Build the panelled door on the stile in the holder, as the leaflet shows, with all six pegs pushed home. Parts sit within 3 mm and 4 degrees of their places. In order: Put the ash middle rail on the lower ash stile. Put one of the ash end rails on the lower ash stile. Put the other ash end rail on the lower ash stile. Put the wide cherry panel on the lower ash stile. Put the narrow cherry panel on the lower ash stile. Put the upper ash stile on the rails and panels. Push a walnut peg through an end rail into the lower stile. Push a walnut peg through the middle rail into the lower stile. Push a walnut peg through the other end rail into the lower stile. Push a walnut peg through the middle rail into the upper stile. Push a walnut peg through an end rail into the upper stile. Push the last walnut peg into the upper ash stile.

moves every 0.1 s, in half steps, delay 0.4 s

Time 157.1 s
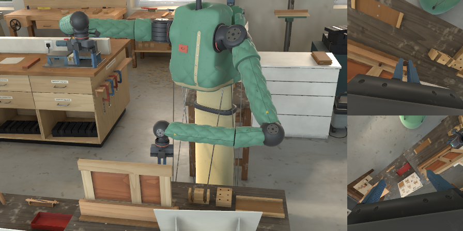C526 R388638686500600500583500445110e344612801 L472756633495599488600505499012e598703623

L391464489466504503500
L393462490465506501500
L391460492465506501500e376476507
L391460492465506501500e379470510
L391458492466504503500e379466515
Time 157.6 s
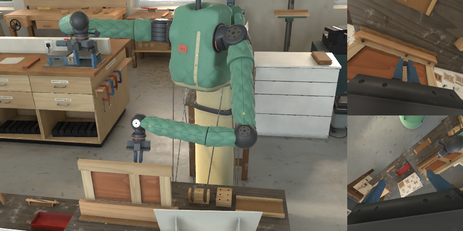C526 R388638686500600500583500445110e344612801 L444748628493591460600505494012e568702621

L395456494466504503500e383466521
L400456494466504503500e388466523
L406460496469506503500e397466525
L423466498475506502500
L442470498480504502500
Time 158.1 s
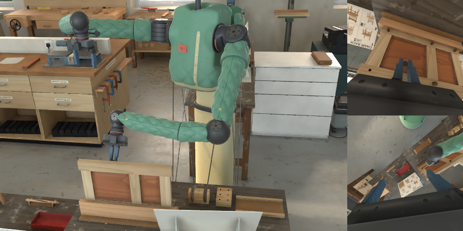C526 R388638686500600500583500445110e344612800 L415739626490575434599503488012e538694623

L469484500489502501500
L490490499
hold
hold
hold
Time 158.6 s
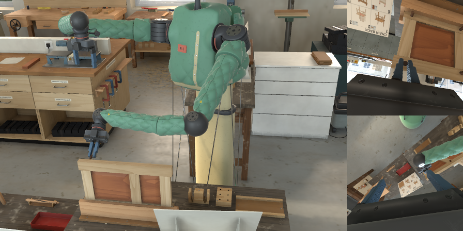C526 R388638687500600500583500445110e344612800 L394730624487557419599500485012e520687627

hold
L504498501
L506498500
hold
hold
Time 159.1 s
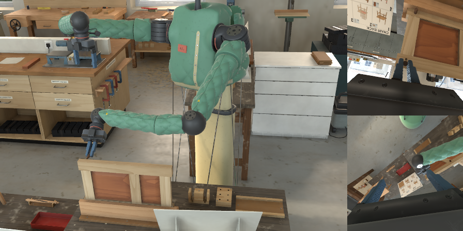C526 R388638686500600500583500445110e344612800 L393730624487557419599500484012e520687628

L504496501
hold
L505506497
L508522488
L510526482498500499500
L506514481e495498503
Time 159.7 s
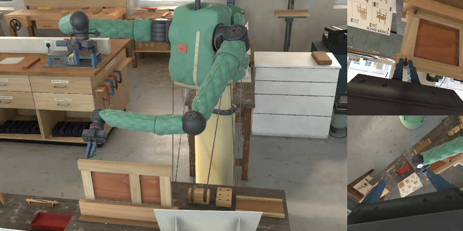C526 R388638686500600500583500445110e344612800 L393730624487557419599500484012e520687627

L501502483
L500496484
L502496486
L500496487
L500496487
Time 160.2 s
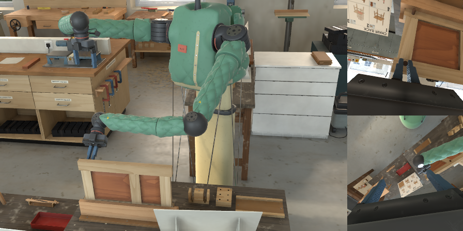C526 R388638686500600500583500445110e344612800 L394735620487556418599500484012e521688627

L502496486
L502496486
L502498486
L500496484
L500496484
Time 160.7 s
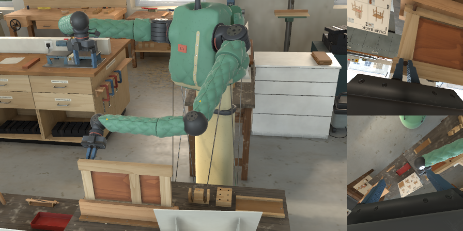C526 R388638687500600500583500445110e344612800 L394735617487556418599499484012e522687626

L502496486
L500496487
L501496490
hold
L503498500e489496504
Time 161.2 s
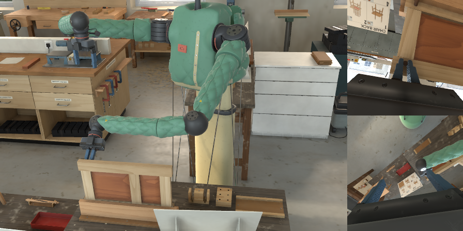C526 R388638686500600500583500445110e344612800 L393735612487556418599500484012e522687626

L503498505
L505498510
L505496515
L507496514
hold
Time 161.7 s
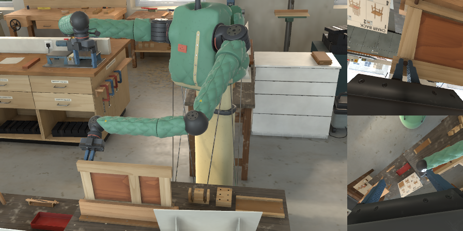C526 R388638687500600500583500445110e344612800 L393735611487556418599500484012e522686626

hold
hold
hold
hold
hold
